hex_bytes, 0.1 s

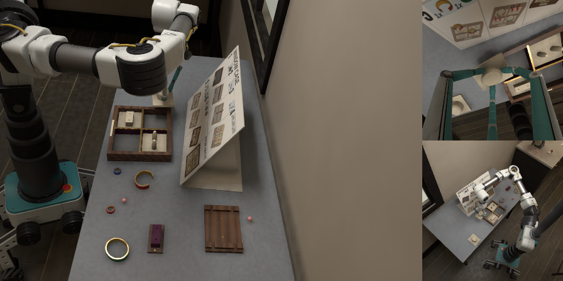R -77 786 1066, 0 100 1, -77 1 -64, 44, tips 0 -28 199, 25 15 199, -24 14 199. Base. Camera 1707, 8 68 73, 99 -12 0

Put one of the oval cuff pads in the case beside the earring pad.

88A89B81880481784FD56800800800800800800800800800800800800
